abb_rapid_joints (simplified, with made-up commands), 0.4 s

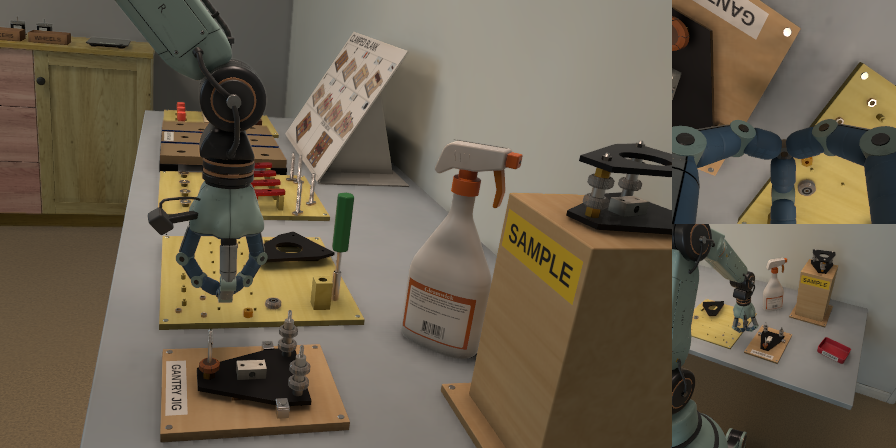R joints 11 15 113 3 41 -93, 408 -85 61, 0 -1 -100, 17 99 -1, 6, tips 0 -11 132, 9 5 132, -10 5 132. Torso joints 156. Base. Camera 204 -803 440, 41 84 -34, 91 -40 10
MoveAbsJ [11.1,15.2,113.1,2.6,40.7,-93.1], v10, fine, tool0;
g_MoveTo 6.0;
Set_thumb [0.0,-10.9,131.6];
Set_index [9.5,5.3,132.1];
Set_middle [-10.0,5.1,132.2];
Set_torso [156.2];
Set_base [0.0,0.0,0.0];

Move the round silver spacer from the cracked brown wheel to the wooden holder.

MoveAbsJ [1.0,19.9,109.4,0.0,39.4,-81.2], v300, fine, tool0;
g_MoveTo 0.0;
Set_thumb [0.0,-6.4,128.5];
Set_index [1.6,1.3,126.7];
Set_middle [-2.2,1.2,127.1];
Set_base [0.0,0.2,0.0];
